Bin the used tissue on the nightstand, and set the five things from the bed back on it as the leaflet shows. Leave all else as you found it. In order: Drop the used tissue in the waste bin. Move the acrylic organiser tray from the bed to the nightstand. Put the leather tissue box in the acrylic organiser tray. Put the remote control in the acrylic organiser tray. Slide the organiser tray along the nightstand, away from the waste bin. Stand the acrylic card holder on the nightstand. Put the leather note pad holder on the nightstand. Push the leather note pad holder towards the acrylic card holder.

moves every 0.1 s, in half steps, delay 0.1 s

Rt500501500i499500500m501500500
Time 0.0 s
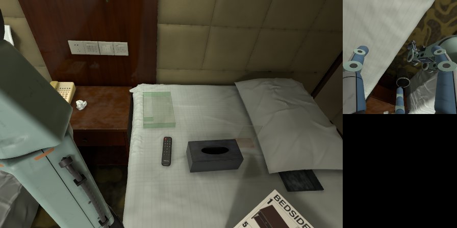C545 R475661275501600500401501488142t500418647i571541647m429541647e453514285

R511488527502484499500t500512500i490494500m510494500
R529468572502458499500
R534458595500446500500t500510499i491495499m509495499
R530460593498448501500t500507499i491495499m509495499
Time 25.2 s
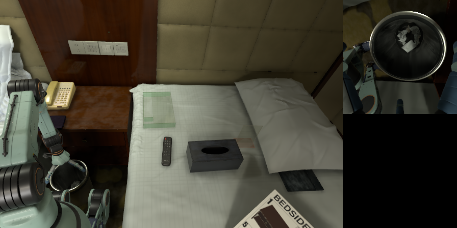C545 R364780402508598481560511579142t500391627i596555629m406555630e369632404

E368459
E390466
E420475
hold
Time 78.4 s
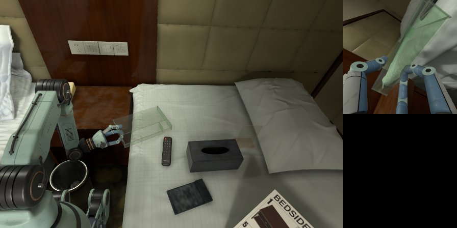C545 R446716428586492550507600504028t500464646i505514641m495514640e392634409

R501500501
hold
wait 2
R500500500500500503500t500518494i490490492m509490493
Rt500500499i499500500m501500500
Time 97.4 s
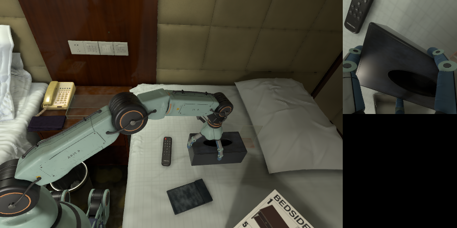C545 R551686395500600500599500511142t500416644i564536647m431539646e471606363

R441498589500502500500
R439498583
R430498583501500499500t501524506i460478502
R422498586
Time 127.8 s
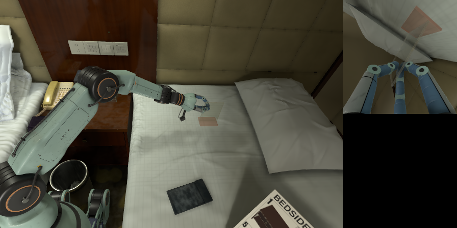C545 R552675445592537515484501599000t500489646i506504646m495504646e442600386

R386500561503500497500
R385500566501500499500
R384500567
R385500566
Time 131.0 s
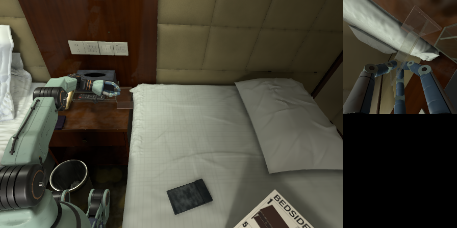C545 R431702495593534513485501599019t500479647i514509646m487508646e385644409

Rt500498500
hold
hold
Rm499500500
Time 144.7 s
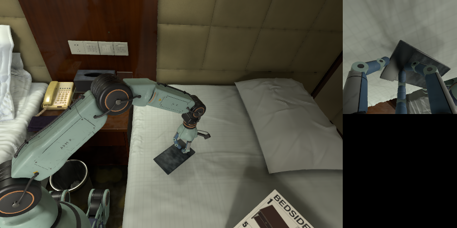C545 R525700401495600492430491430030t500466646i511513643m488513643e458597371

R413500608499472501500
R410500608499470501500
R413500600500472500500
R409500598499472501500
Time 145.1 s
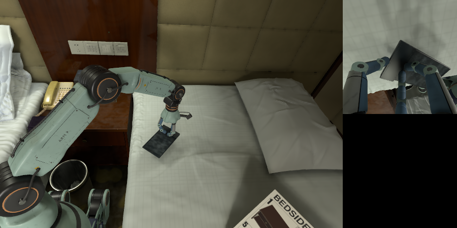C545 R505700425497599490447490416030t500466646i511513643m488513643e447598381

R406500601499472501500
R406504596499472501500
R408504586499472501500
R410504577499474501500
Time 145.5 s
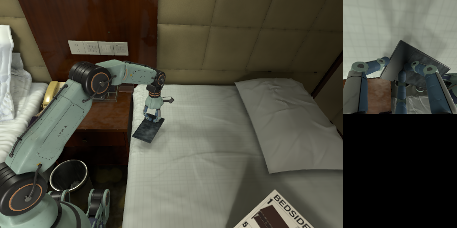C545 R484700446499599488466488407030t500466646i511513643m488513643e437602391

R412506567499476501500
R415510559499478501500
R415510553499480501500
R406512550499478501500
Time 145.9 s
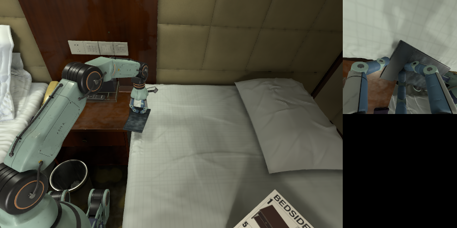C545 R465702461501599486484487402030t500466646i511513643m488513643e428608397

R402514549499478501500
R411520546499480501500
R429530542499484501500
R454548539499488501500
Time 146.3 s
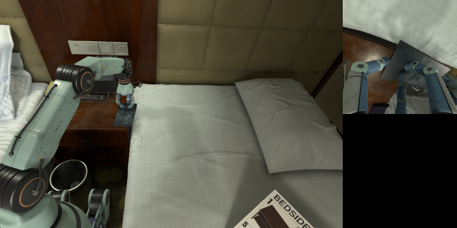C545 R445706471503599485500485401030t500466646i511513643m488513643e419615403

R480562537
R494566531
R501558524
R503544514
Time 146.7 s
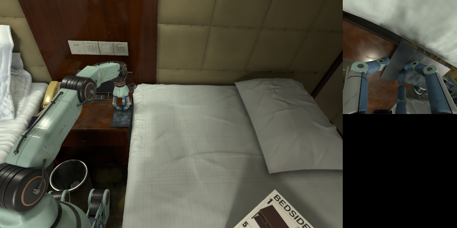C545 R440719478503599485504484401030t500466646i511513643m488513643e419635407

R503534509
R501518504
R501506501500498500500t500517495i493489494
R500502500t500512497i500493498m500493498
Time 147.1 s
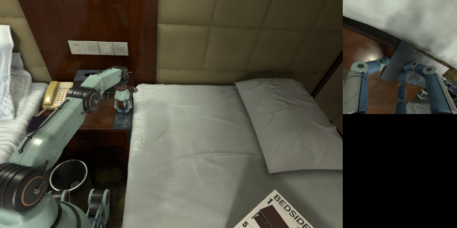C545 R441725480503599485504485401029t500466646i509514643m490514643e419642407

Rt500503499i512500502m488500502
Rt500496501i522505504m479505504
Rt500495501i523506504m478506504
Ri520506502m481506503
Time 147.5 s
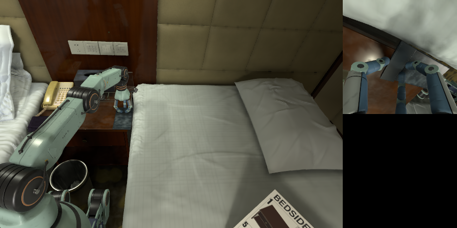C545 R441725480503599485504485401045t500465646i523516646m477516645e419642407

Rt500495500i509503500
Rt500496501i502500500m493502500
Rt500496501i498499500
hold
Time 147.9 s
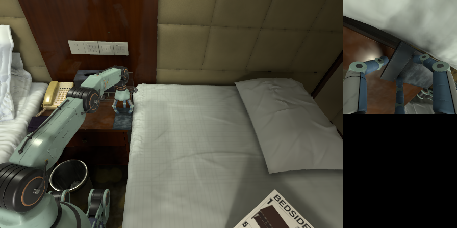C545 R441725480503599485504485401063t500463646i535520647m464521647e419642407

Rm502499500
Rt500496501i499500500m504498500
Rm504498500
R499496499m503499500
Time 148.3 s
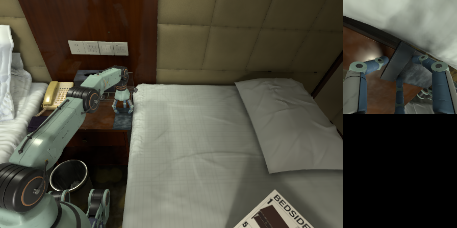C545 R441724480503599485504485401061t500463646i533519647m465519647e419642407

R499466496500498500500
R501436490500494500500t500502500i497498500m504498500
R503448466503480503500t500506499i494497499m506497499
R503478443504464507500i498499500m503499500
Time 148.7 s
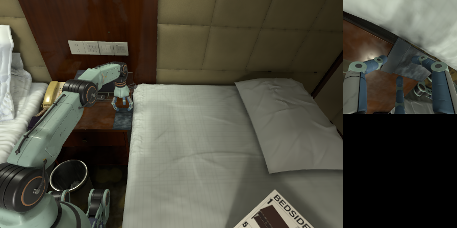C545 R441716477503599486512486402057t500462647i531518647m469518647e418625406

R502492431504458507500t500507498i493496498m507496498
R503498412504446507500t500501500i501500500m499500500
R504502390506432509500
R504502376508426509500i503502501m497502501
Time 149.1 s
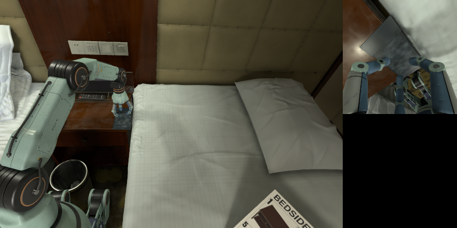C545 R442715458502600492551493415051t500466646i529516646m471516646e418600396

R505502371510422507500
R504514390506432506500
R502532419503450503500
R502530453501470501500
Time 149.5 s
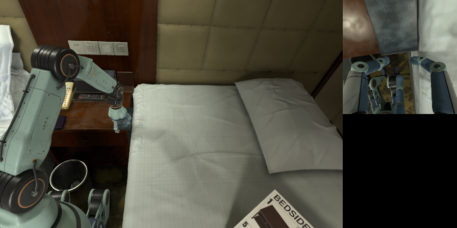C545 R443718435501600500586499449053t500466646i530517647m470517647e418586387

R500512480
hold
hold
R501514504499500501500
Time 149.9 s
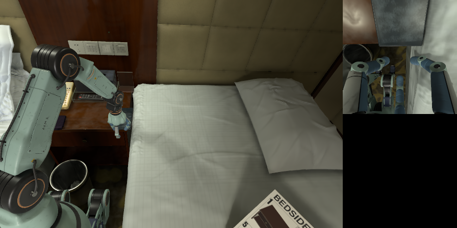C545 R443719433501600500588499453053t500466646i530517647m470517647e418586387

R503524506
R503528506
R501526510501500501500
R498516527
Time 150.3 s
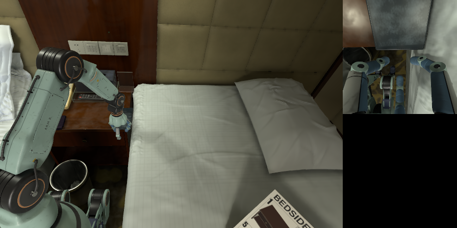C545 R443725434500600500588500453053t500466646i530517647m470517647e420591390

R498504544
R497500551
R497500554
R497500554
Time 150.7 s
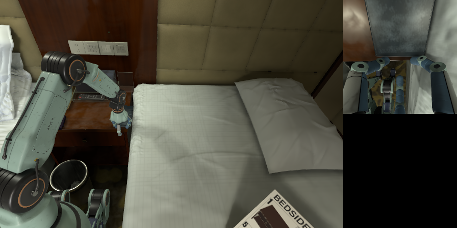C545 R443726445499600500588500453053t500466646i530518647m470517647e420596394

R495500555
R495500552
R495500552
R497500554500502500500
